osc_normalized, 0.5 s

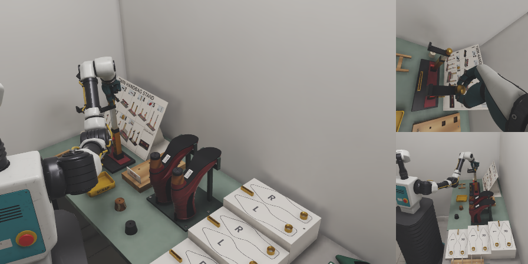R 660 -394 320, -4 -9 -100, 99 -16 -3, 18, tips 14 30 124, 24 63 125, 5 63 124, -10 43 56, -22 42 51. Base. Camera -857 -166 1076, 79 -33 -52, -39 -92 0

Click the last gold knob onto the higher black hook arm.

[-0.004, -0.001, 0.005, 0.000, 0.000, 0.000, 0.09, 0.002, -0.159, 0.021, 0.002, 0.127, 0.014, 0.005, 0.127, 0.019, 0.002, -0.009, 0.034, 0.004, -0.019, 0.019, 0.000, 0.000, 0.000]
